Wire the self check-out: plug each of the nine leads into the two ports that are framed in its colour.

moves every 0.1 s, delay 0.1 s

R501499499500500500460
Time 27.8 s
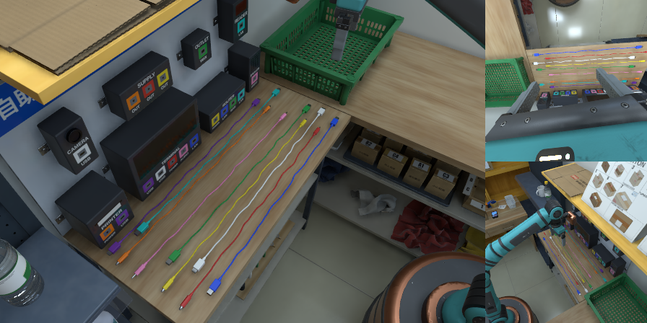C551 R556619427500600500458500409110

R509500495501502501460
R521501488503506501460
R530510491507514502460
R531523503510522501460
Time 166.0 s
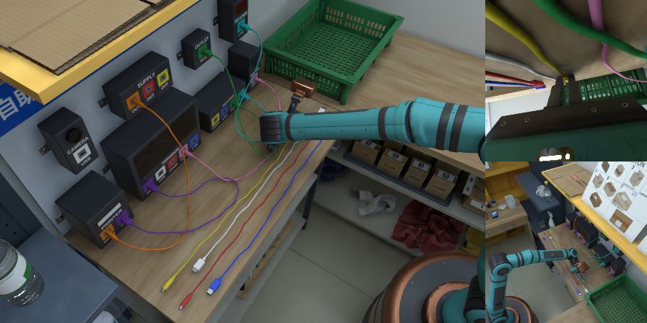C551 R552724472547558566418500558011

R496454498497489504500
R493450497495479506500
R485452494495470508500
R479456489495466508500
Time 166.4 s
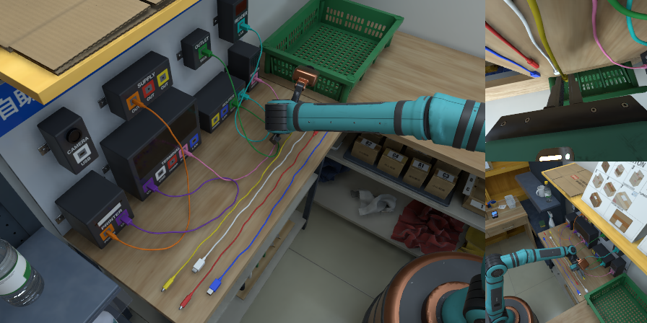C551 R550712471537562569412499548011

R472463484497464507500
R467469479497463505500
R463477475498462503500
R460484472499462502500
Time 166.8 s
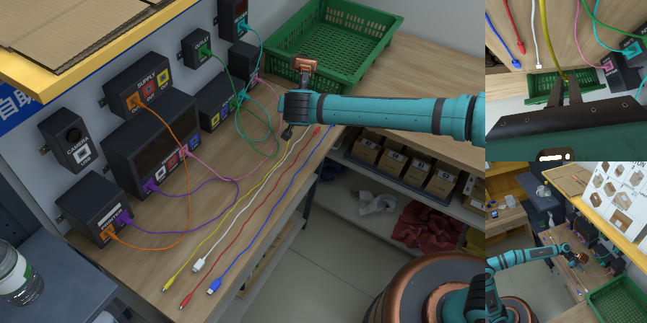C551 R542701467506567574401495513011

R459491470500462501500
R457496469501462501500
R455499471502462501500
R453501473503462501500
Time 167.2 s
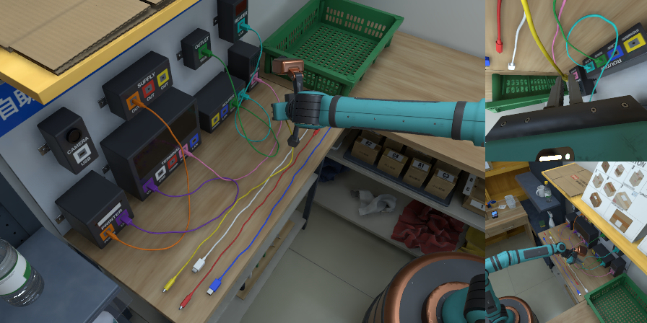C551 R529698458477567571404494474011

R450504478504462501500
R449505483505462501500
R451507490506465502500
R454507496507469502500
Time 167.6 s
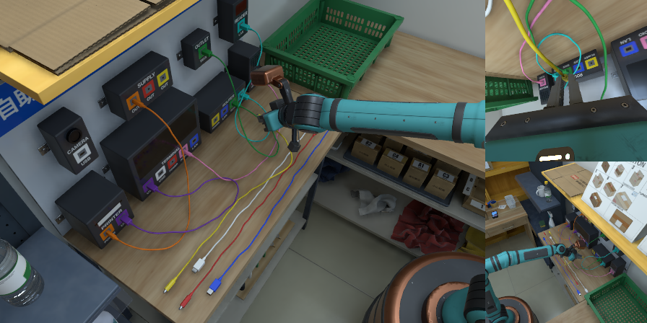C551 R514699452451565559421496438011

R456508504506475503500
R457509511506481503500
R459511517504488502500
R463511519
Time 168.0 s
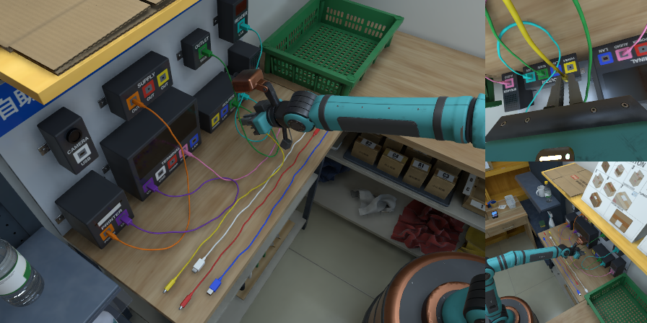C551 R501702453436560547440499420011

R472508516501497501500
R482505511
R491502506
hold
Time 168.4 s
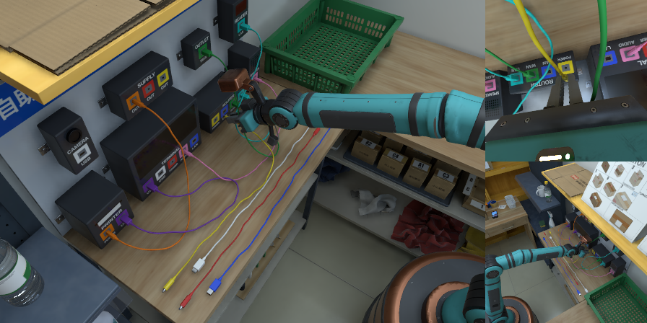C551 R492705458433559545444500417011

hold
hold
hold
hold
R497508502
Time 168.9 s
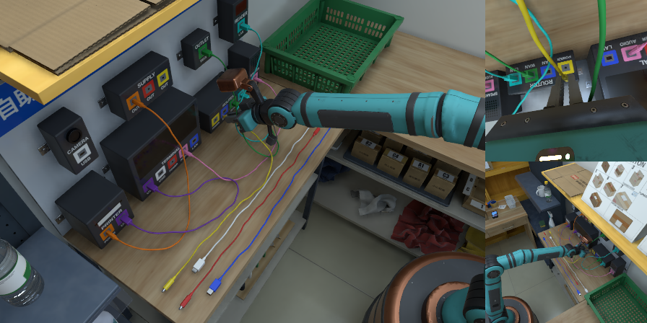C551 R491705459433559545444500417011

R494518504
R491524506
R491523506
R492515505
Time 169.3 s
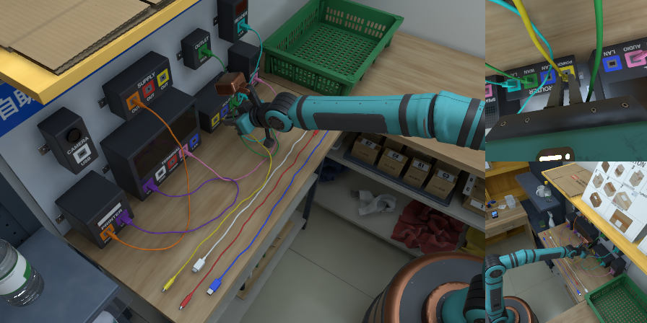C551 R489711460433559545444500417011

R493508505
R494503504
R494501504
R495499503
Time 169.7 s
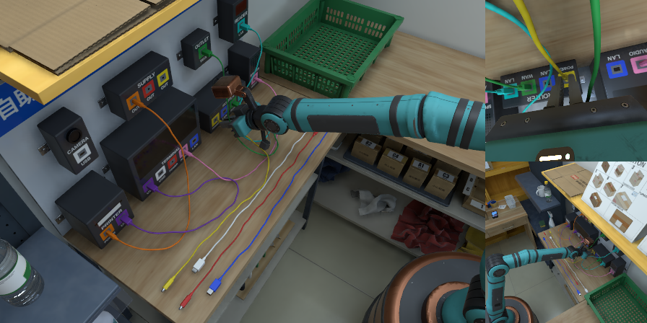C551 R487714462433559545444500417011

R496498503
R496498502
R497498502
hold
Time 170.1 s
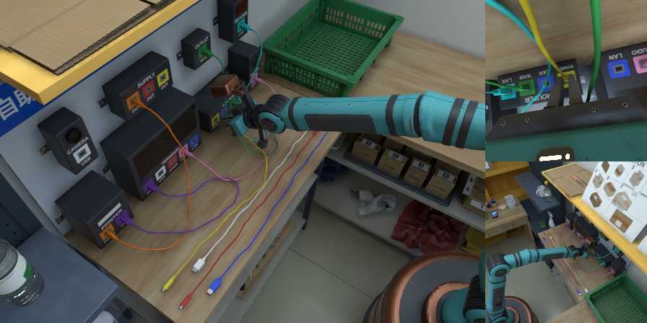C551 R485714463433559545444500417011

hold
R499499501500500500500
hold
hold
hold
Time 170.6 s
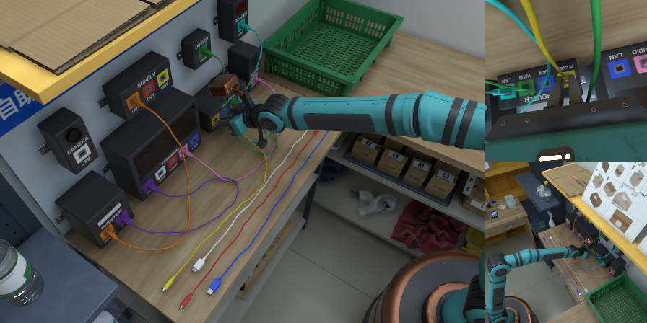C551 R485714463433559545444500417011

hold
R498498501
R496499502
R494499503
R493499504
R493499504
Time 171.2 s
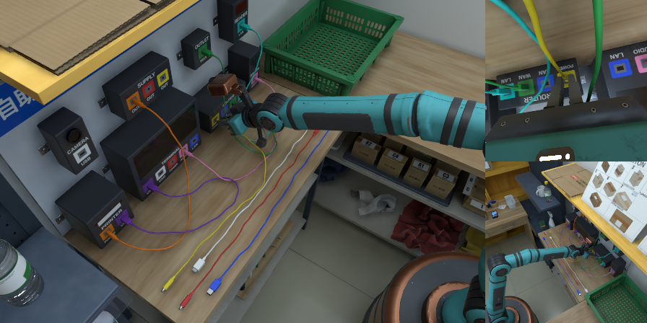C551 R485714463434560545444500417011

R492499505
hold
hold
hold
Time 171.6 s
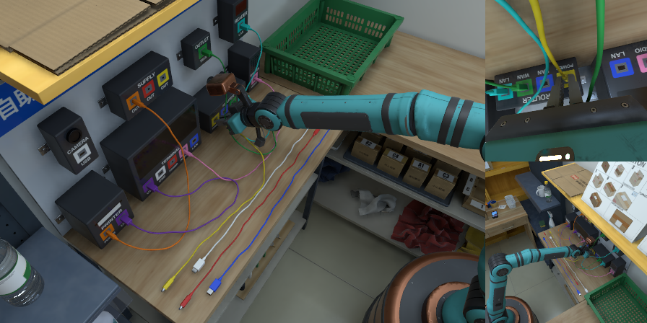C551 R484714464434560545444500417011

R498499501
R500498499
R501498499
R501498498501500501519
hold
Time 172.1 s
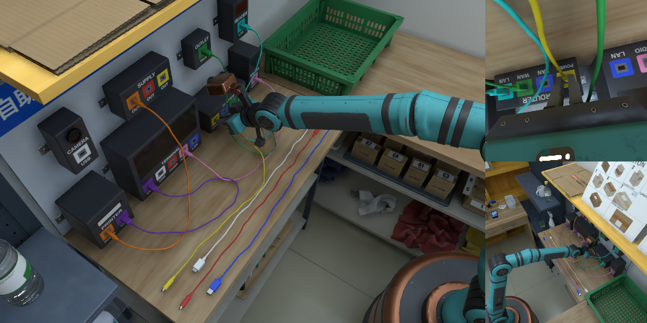C551 R484714464434560545444500417011

hold
hold
R502498499
R504494498
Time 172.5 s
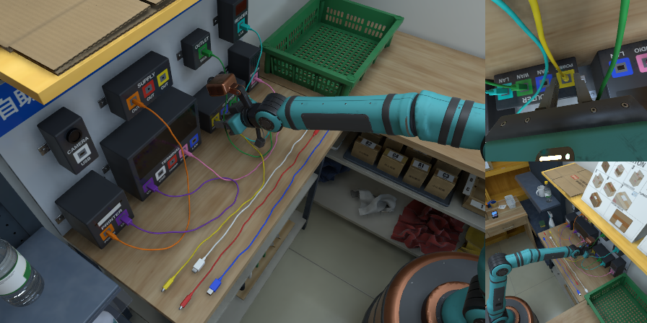C551 R484714464433559546443500417030

R508489495
R518483488
R529480480500500499500
R543476470498497496500
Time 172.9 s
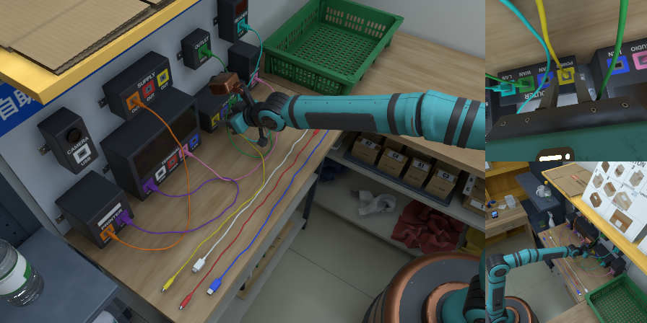C551 R486711462433559546444500417030

R553474462495494492495
R560471454492489488500
R562470447490484485500
R554471436489479485500
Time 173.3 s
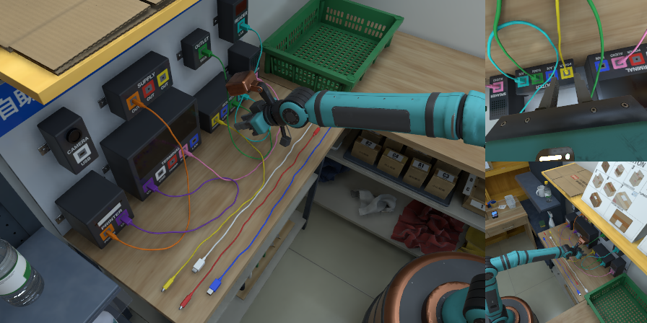C551 R502704451436566539449501414030

R541473426489475485500
R517478417489471486500
R494484413490468488500
R474491413491466490500
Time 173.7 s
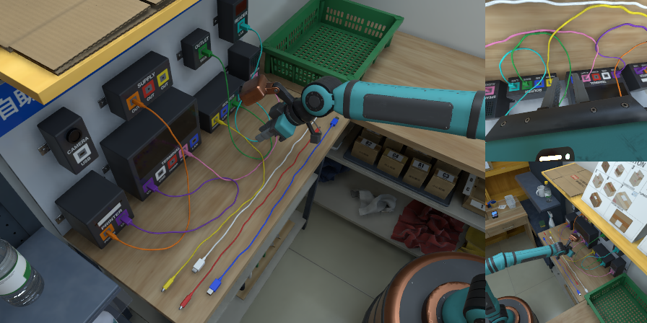C551 R514696429440579515472497404025

R461496416492465492500
R454498418493465495500
R451498419494465498500
R449498419494466501500
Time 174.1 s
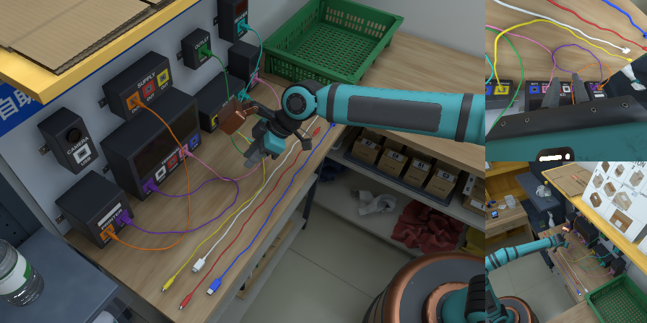C551 R502695404446584489507491401025

R449498420494466504500
R448498420494467507500
R449498421495467510500
R448497421495469513500
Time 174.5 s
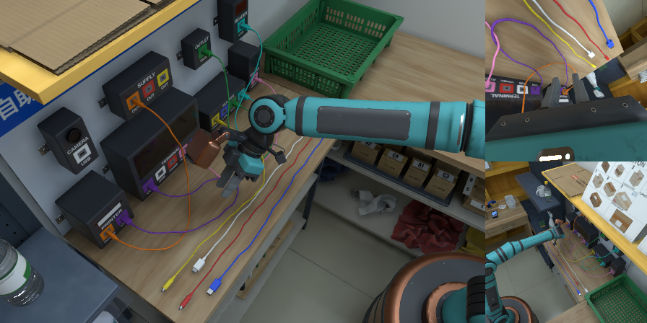C551 R487694380452581466541487410025

R448497421494470516500
R448499421493471519500
R448503423492472521500
R452517429493477519500
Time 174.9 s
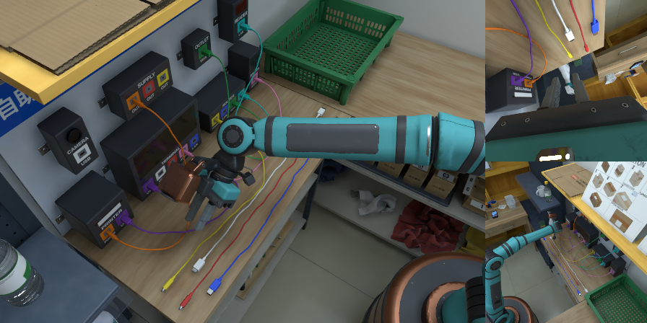C551 R473694359453572450566490425025

R458533438494483515500
R470543455496490510500
R482544473497495505500
R492535487
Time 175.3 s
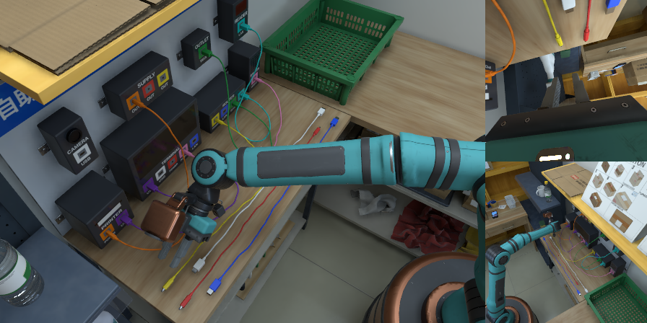C551 R458703338454560435581500442025

R498524496
R500513499
hold
R501501500
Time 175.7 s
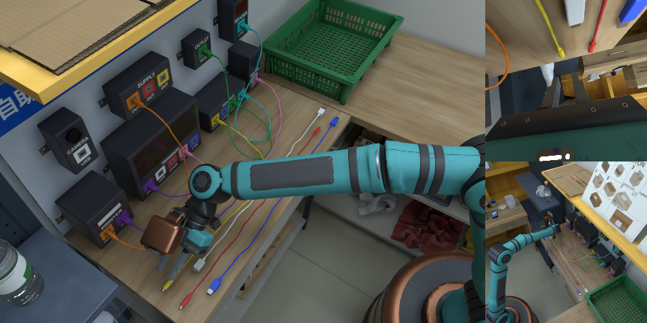C551 R457711336454559434582500443025

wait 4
R502498501
R502498502
hold
hold
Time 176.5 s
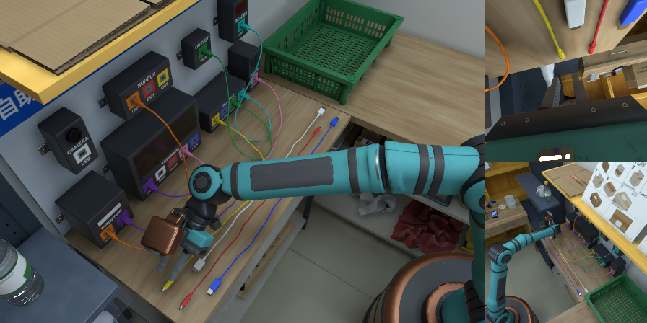C551 R457711337454559434582500443025

hold
R501512500
R501524500
R501532500
R501530500
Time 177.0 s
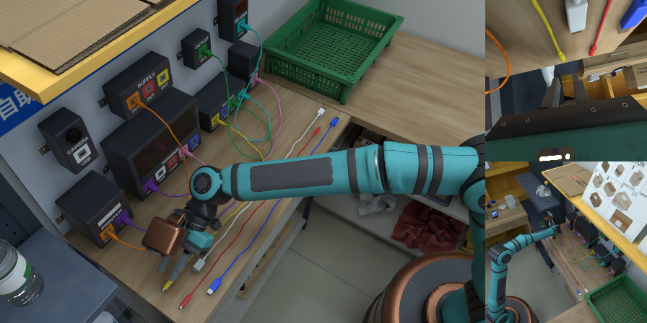C551 R457714337454559434582500443025

R501522500500500501500
R501515500
R501508500
R501503500500500500475
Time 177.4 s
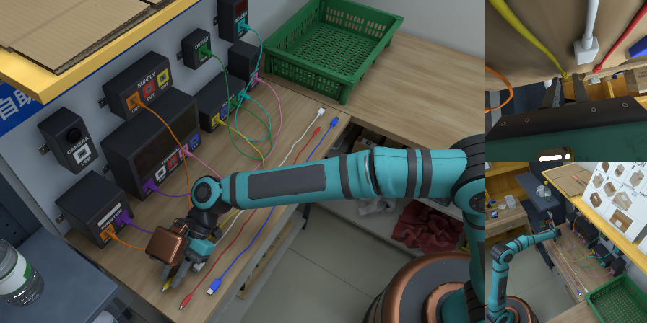C551 R457723337454559434582500443025

hold
hold
R501499501
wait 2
R501483501
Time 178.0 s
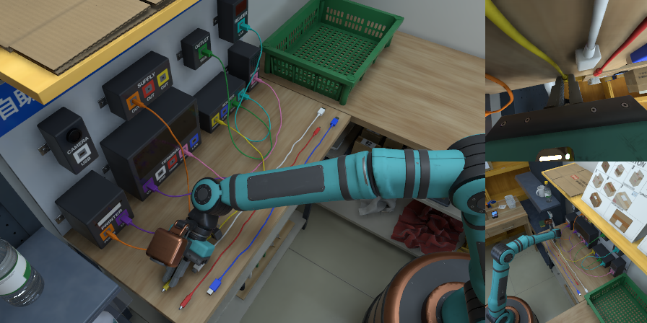C551 R457724337454559434582500443011

R502465503500501500500
R505441509502507500500
R509425517504514499500
R514419528506523499500
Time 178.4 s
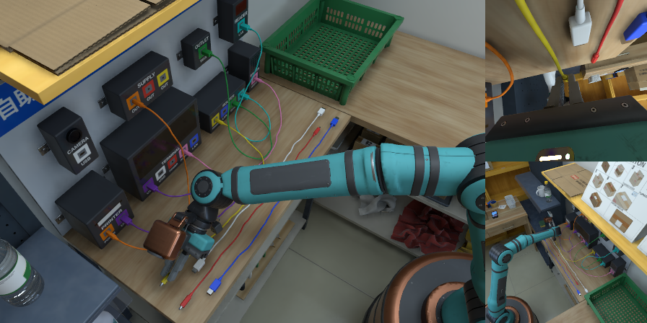C551 R458714338452560436580500440011

R518417538507529499500
R520422548507534499500
R520427556506537500500
R518434564505539500500
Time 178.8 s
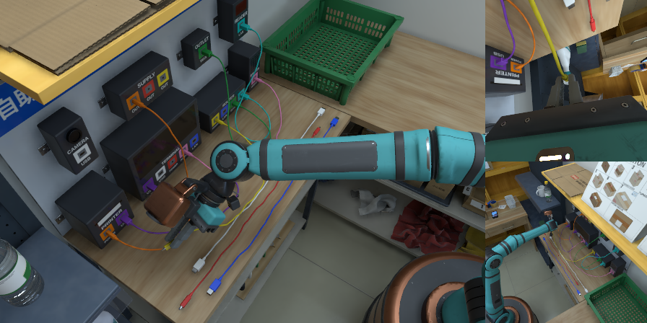C551 R463690349437564456560503420011

R515440569503539501500
R512445573502539501500
R509450576501539502500
R508453578500539502500
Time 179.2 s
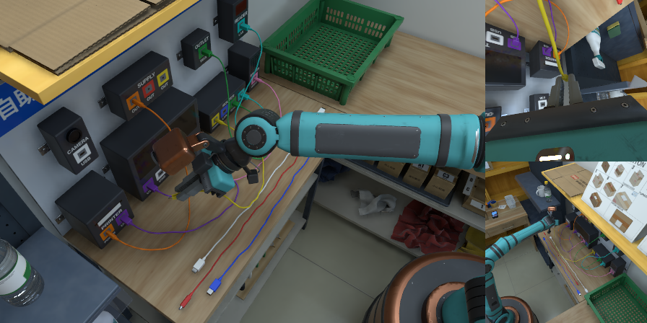C551 R467672369426566486523506403011

R507454579500539503500
R507456579499539504500
R507455580499539505500
R507456580499539506500
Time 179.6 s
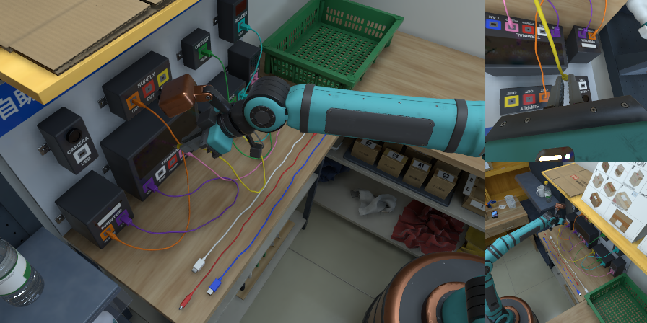C551 R469658393425564516483505402011

R505458579499537507500
R499463581499530506500
R490469581500520504500
R482482569500511502500
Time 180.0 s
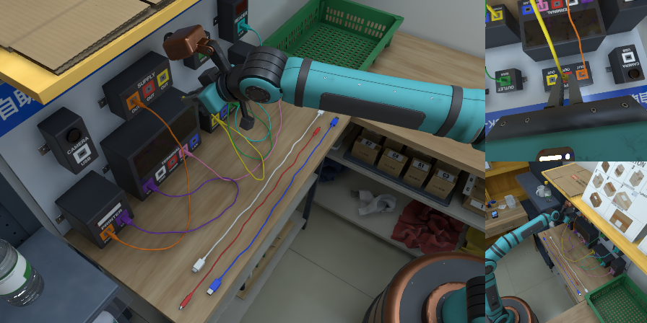C551 R470646417431560541449500414011

R477495552
R480502532
R486503517
R492501508
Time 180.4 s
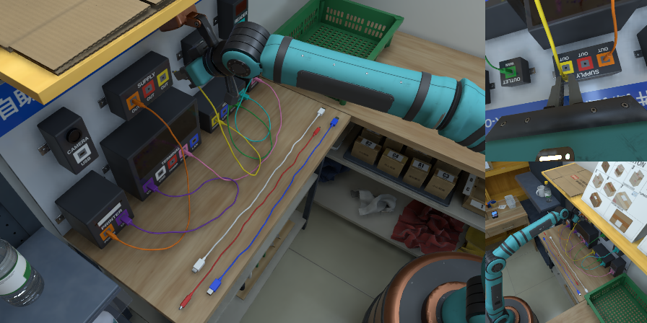C551 R464643432433559545444500417011

hold
R499500501
hold
hold
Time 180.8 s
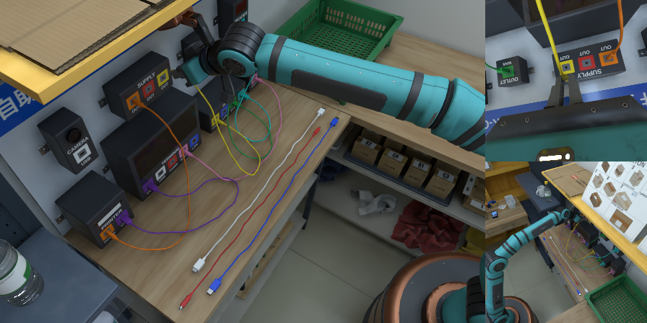C551 R462644435433559546443500418011

hold
hold
R501499499
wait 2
R497509501
R494518504
R491524506
R492523506
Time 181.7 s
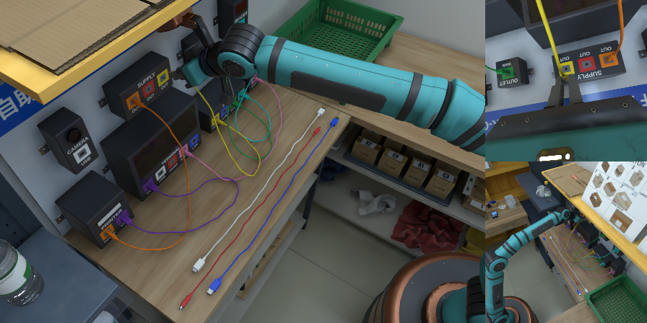C551 R461646435433559546444500417011

R493515505
R493508505
R493503505
R494501505
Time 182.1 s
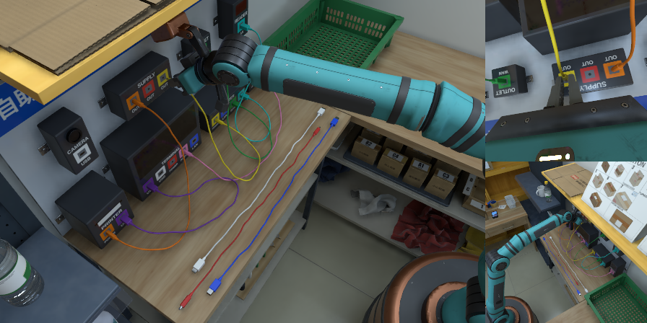C551 R459652436433559546444500417011

R495499504
R497498503
R497498502
R498498502
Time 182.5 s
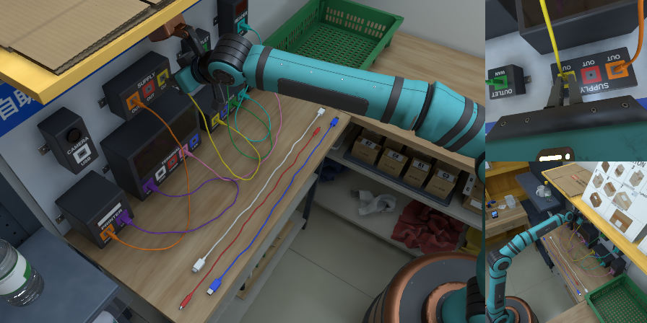C551 R457653438433559546444500417011

R498498502
hold
hold
R499499501
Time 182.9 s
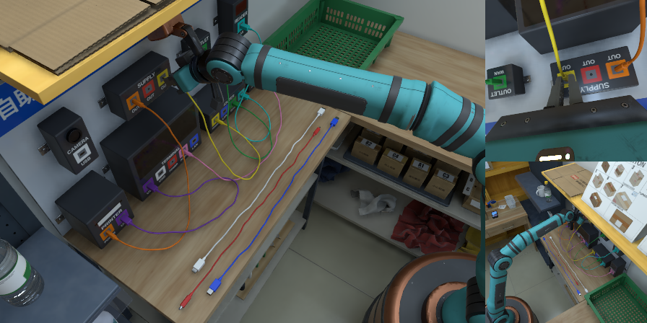C551 R456653438434559545443500418011

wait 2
R498499501
R497499502
R495500504
R494500504
R493500505
R492501505
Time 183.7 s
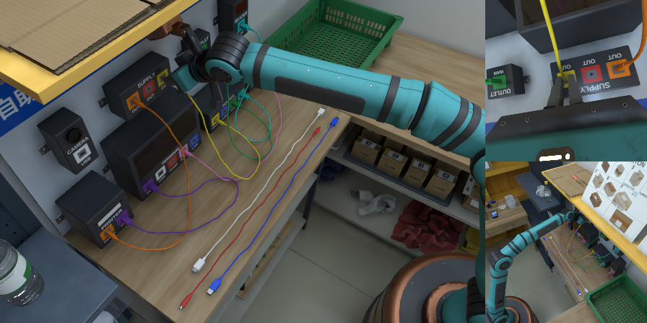C551 R456653439434560545443500418011

R492501506
hold
hold
hold
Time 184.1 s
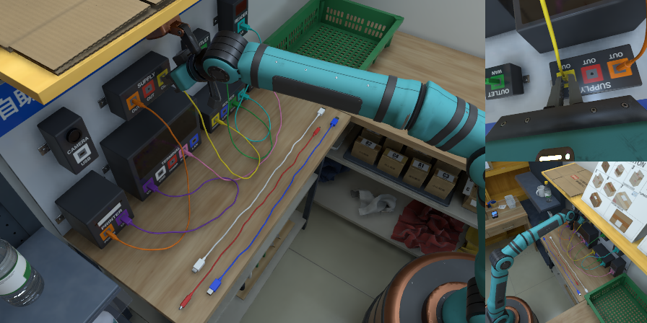C551 R455653439434560546443500418011

hold
R498500501
R500499499
R501499499
R501498499501500501519
R501498499
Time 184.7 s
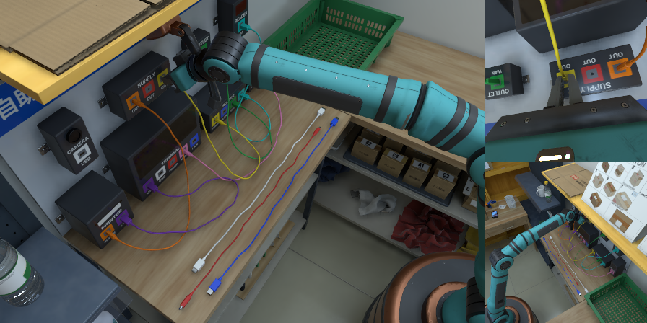C551 R455653439434559546443500418011

hold
hold
R503497499
R505494497
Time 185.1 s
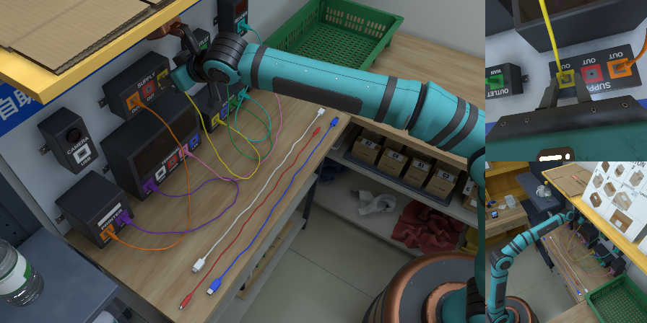C551 R454653439433559546443500418030

R509490494
R521488486
R534489477500498500500
R550491463501490498500
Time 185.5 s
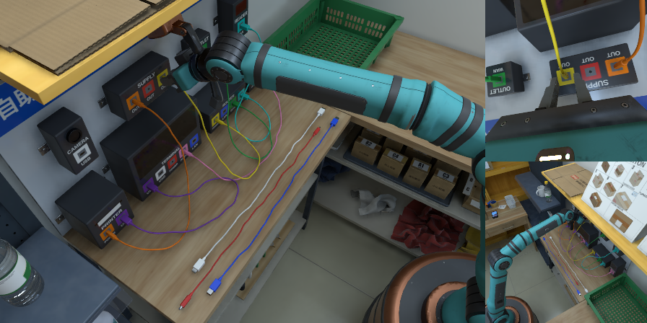C551 R456651438433559546443500418030

R561493450502480496500
R562500437503470495500
R556508427503465495500
R540520421503462495500
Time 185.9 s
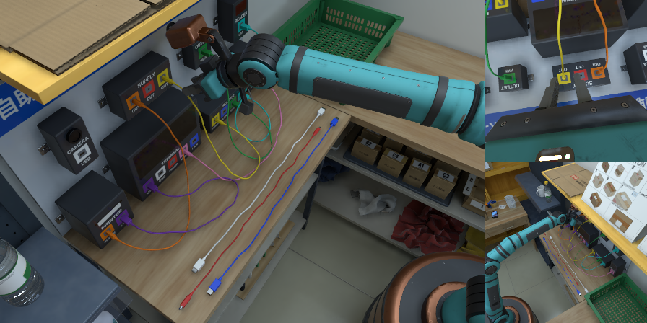C551 R470649427430560539453503412030

R524530418502461495500
R508538418501460495500
R497542419500459496500
R490544420499459497500
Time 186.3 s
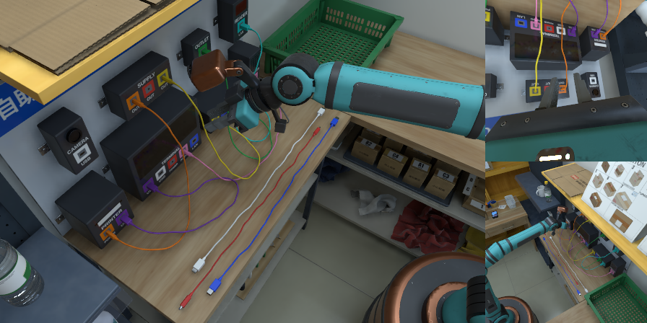C551 R482657401423563509495508400030

R488545420499459499500
R487546421498459500500
R488548422496459501500
R489553426494459501500
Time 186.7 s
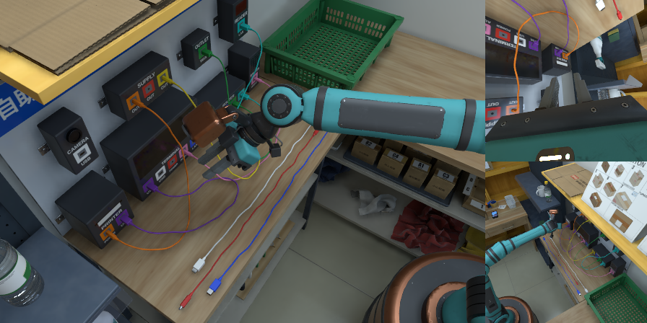C551 R479670377428565477536508407030

R491561432493460501500
R493570443492463501500
R496577456491469500500
R499572472493478500500
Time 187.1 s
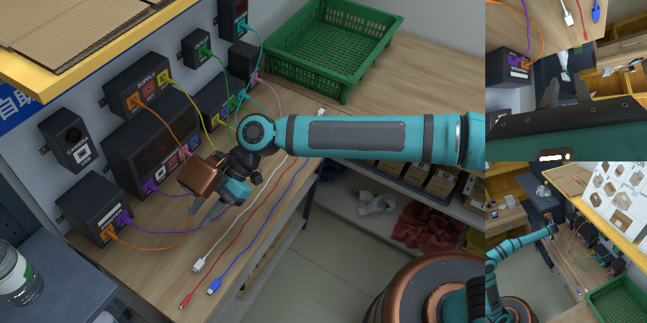C551 R476688356443562447571504429030

R500560485
R501540494
R501524498
R501512500
